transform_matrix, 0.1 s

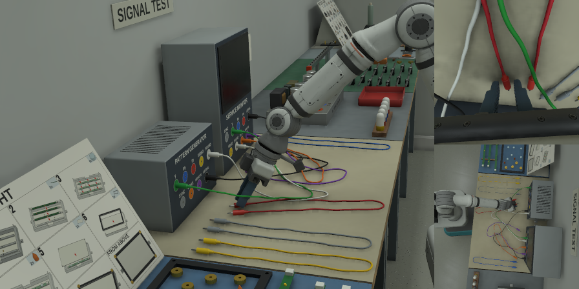R 628 13 21, 49 13 -86, -25 97 0, 23. Camera 380 1316 631, 21 -92 -33, -98 -20 -7
matrix: -0.833 -0.255 0.491 0.628 -0.220 0.967 0.128 0.013 -0.507 -0.001 -0.862 0.021; gripper: 0.023

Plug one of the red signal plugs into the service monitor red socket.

matrix: -0.833 -0.254 0.491 0.628 -0.219 0.967 0.129 0.013 -0.508 -0.001 -0.862 0.017
